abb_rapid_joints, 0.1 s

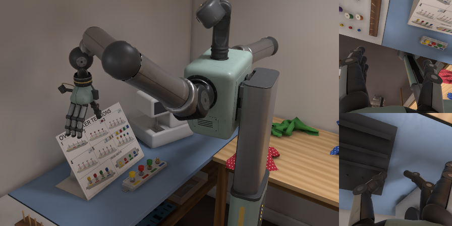R joints 85 111 -112 104 -64 -4 -16, 225 -620 94, 1 1 -100, -14 99 1, 37, tips 0 -28 145, 23 102 129, 0 26 146, -23 100 131. L joints 162 53 -142 122 -82 37 -127, 410 338 429, 0 0 -100, 0 -100 0, 126, tips 0 76 145, 23 -74 147, 0 -74 147, -23 -74 147. Torso joints 817. Base. Camera -328 1329 1047, 36 -83 -43, -92 -40 2
T_ROB_R: MoveAbsJ [85.5,111.0,-111.6,104.4,-64.0,-4.2,-16.3], vmax, fine, tool0;
T_ROB_R: g_MoveTo 36.9;
T_ROB_R: Set_thumb [0.0,-28.2,145.1];
T_ROB_R: Set_index [23.0,102.5,129.2];
T_ROB_R: Set_middle [0.0,26.4,146.4];
T_ROB_R: Set_ring [-23.0,100.2,131.4];
T_ROB_L: MoveAbsJ [161.6,53.1,-141.8,121.7,-82.0,36.9,-127.3], vmax, fine, tool0;
T_ROB_L: g_MoveTo 126.1;
T_ROB_L: Set_thumb [0.0,75.7,144.9];
T_ROB_L: Set_index [23.0,-74.0,146.6];
T_ROB_L: Set_middle [0.0,-74.0,146.6];
T_ROB_L: Set_ring [-23.0,-74.0,146.6];
Set_torso [817.2];
Set_base [0.0,0.0,0.0];

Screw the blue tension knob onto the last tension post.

T_ROB_R: MoveAbsJ [86.1,102.8,-111.2,91.2,-64.4,0.3,-20.0], vmax, fine, tool0;
T_ROB_R: g_MoveTo 36.8;
T_ROB_R: Set_thumb [0.0,-27.9,145.0];
T_ROB_R: Set_index [23.0,101.9,129.8];
T_ROB_R: Set_middle [0.0,27.2,146.4];
T_ROB_R: Set_ring [-23.0,102.8,128.8];
T_ROB_L: MoveAbsJ [161.6,53.2,-141.9,121.8,-82.0,36.9,-127.3], vmax, fine, tool0;
